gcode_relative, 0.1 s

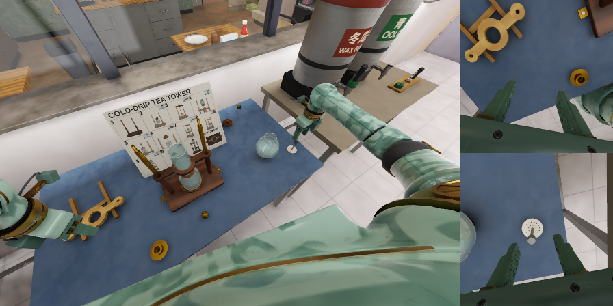R 469 -476 105, 1 -1 -100, 21 -98 1, 50. L 318 320 204, 0 1 -100, -46 -89 -1, 60. Base. Camera 136 -23 636, 53 -18 -83, -33 -95 0

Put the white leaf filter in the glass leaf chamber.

T1 G91 G1 X-3.4 Y4.0 Z-0.5 A0.6 B0.3 C0.0 S50.3
